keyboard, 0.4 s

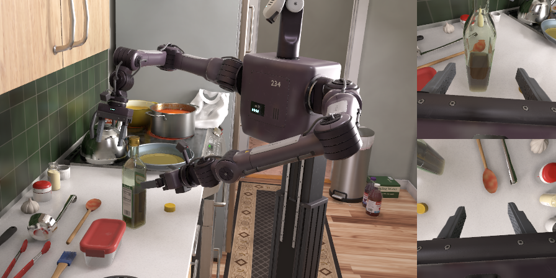R -310 496 1519, -16 95 -26, -96 -8 26, 67. L -124 545 1312, -71 39 58, 63 0 77, 97. Camera 718, 2 30 95, 100 -5 0

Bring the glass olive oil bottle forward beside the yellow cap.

R> d44 r13 s14 q2 L> a17 r18 w6 i1 q6 j1
